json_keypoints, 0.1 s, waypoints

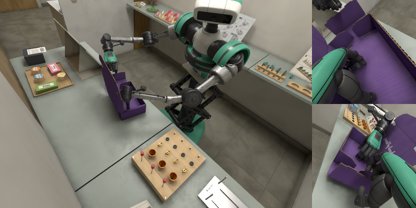R 570 -202 912, 4 28 -96, 6 96 28, 21, tips 17 22 106, 17 72 108, 7 44 74, -10 40 66, -21 39 60. L 579 23 836, -7 0 -100, -5 100 0, 67, tips 14 -3 124, 21 -86 125, 5 -83 123, -13 -88 122, -27 -88 110. Base. Camera 779 671 1574, -37 -57 -73, -89 45 11
{"right": {"points": [565.2, -235.4, 1027.3, 568.4, -221.6, 906.4, 570.7, -182.6, 917.8], "thumb": [16.6, 22.1, 106.4], "index": [16.8, 71.7, 107.5], "middle": [6.6, 43.9, 73.8], "ring": [-9.9, 40.2, 66.1], "little": [-21.0, 39.0, 59.6]}, "left": {"points": [588.2, 23.8, 956.0, 577.0, 66.5, 836.4, 581.4, -20.0, 836.4], "thumb": [14.1, -3.1, 124.2], "index": [21.2, -86.2, 125.2], "middle": [4.5, -83.2, 123.3], "ring": [-12.7, -87.8, 121.9], "little": [-27.3, -88.1, 109.5]}, "base": [0.0, 0.0, 0.000]}

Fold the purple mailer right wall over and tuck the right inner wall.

{"right": {"points": [567.6, -234.5, 1025.7, 569.7, -232.5, 901.5, 573.4, -171.2, 919.0], "thumb": [17.6, 5.1, 122.6], "index": [17.8, 92.1, 125.0], "middle": [4.6, 54.9, 107.1], "ring": [-10.9, 41.2, 90.2], "little": [-20.0, 37.0, 73.6]}, "left": {"points": [588.3, 25.3, 942.5, 576.2, 67.3, 823.1, 580.7, -17.1, 822.8], "thumb": [15.2, -8.0, 124.1], "index": [21.1, -86.2, 125.3], "middle": [4.0, -84.9, 125.0], "ring": [-12.7, -88.0, 121.9], "little": [-27.6, -89.6, 109.0]}, "base": [0.0, 0.1, 0.000]}
